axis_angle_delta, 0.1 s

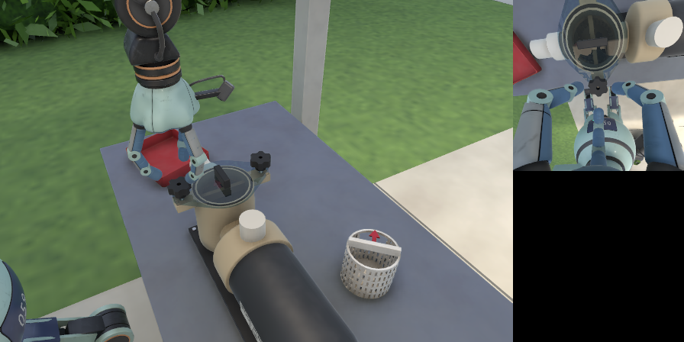R 333 -18 882, 0 0 -100, -59 -81 0, 48, tips 0 -34 147, 27 15 147, -27 16 147. Base. Camera 242 -492 1248, 34 70 -63, 89 -45 -2

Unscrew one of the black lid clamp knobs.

position: 0.0 0.0 -0.2; rotation: 0.00 0.00 -1.00 19.2; gripper: 5.1; thumb: 0.0 0.0 0.0; index: 0.2 0.1 0.0; middle: -0.2 0.1 0.0
base: 0.0 0.0 0.0
